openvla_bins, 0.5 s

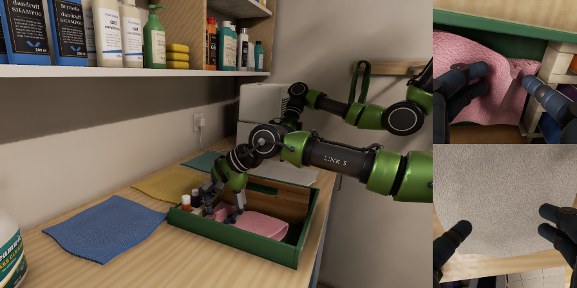R 270 42 991, -3 96 27, 57 -20 79, 71, tips 0 -45 145, 12 44 147, -12 43 146. L 9 177 653, -19 92 35, -89 -31 32, 35, tips 0 27 145, 12 -25 146, -12 -26 147. Base. Camera 386, 2 -96 -27

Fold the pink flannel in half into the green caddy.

128 128 128 128 128 128 145 128 128 128 128 128 128 128 128 128 132 103 117 128 125 127 104 128 133 128 128 122 128 128 120 127 128 128 128
